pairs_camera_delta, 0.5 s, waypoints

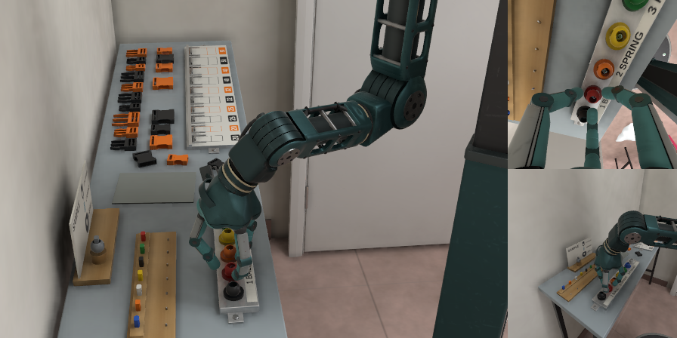R -38 152 1107, 0 86 51, 100 4 -7, 34, tips 0 -25 153, 22 13 153, -22 13 153. Base. Camera 738, 0 -86 -51

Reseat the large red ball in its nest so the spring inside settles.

position x=+0 y=+6 z=+3 rotation rx=-0.1 ry=+0.1 rz=+0.1 grip=+1 thumb thumb_x=+0 thumb_y=-1 thumb_z=+0 index index_x=+0 index_y=+0 index_z=+0 middle middle_x=+0 middle_y=+0 middle_z=+0 | base forward=+0 left=+0 turn_left=+0.0
